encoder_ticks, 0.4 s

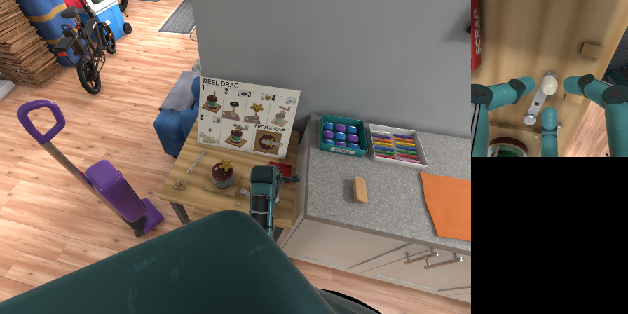R joints -61 12 98 -17 -74 -155, 315 357 56, 0 0 -100, -82 -58 0, 38, tips 0 -28 152, 23 13 152, -24 14 152. Torso joints 721. Base. Head 66 54. Camera 60 67 807, 24 54 -81, 91 -41 0
1358,2184,3167,1860,1208,282,38,0,-28,152,23,13,152,-24,14,152,721,0,0,2048,2797,2662

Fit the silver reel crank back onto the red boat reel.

1357,2174,3108,1849,1274,310,38,0,-28,152,23,14,152,-23,13,152,721,0,0,2048,2797,2662
